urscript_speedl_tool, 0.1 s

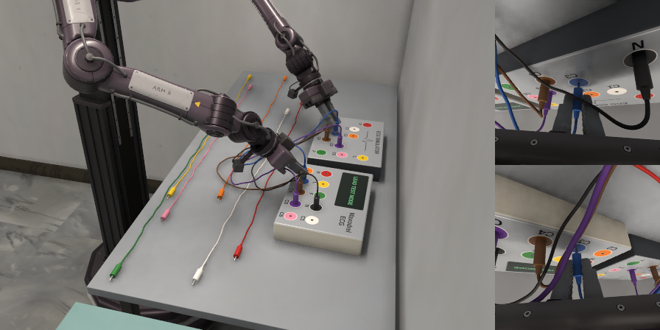R 133 667 1017, 68 70 21, -29 0 96, 12. L 255 666 1276, 49 70 -52, 73 0 68, 11. Base. Camera 751, 0 54 84, 100 0 0

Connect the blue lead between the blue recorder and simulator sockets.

speedl(in_tool([0.042, 0.001, 0.034, 0.00, 0.00, 0.00]), a=5) # right
rq_move(254) # right
speedl(in_tool([0.041, -0.001, 0.031, 0.00, 0.04, 0.00]), a=5) # left
rq_move(255) # left
set_base([0.000, 0.000, 0.00])
